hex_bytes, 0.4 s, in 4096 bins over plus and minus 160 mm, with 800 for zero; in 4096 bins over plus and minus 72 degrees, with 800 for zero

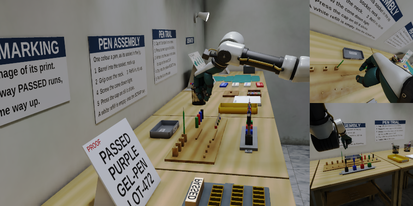R 167 221 1168, -4 100 6, -63 -8 78, 7, tips 15 31 124, 15 62 125, 7 44 74, -10 40 66, -22 39 60. Base. Camera 394, -1 20 98, 100 5 0

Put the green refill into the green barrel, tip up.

AF096888E7FA80F792ECC800800800800800800800800800800800800800800800800800800
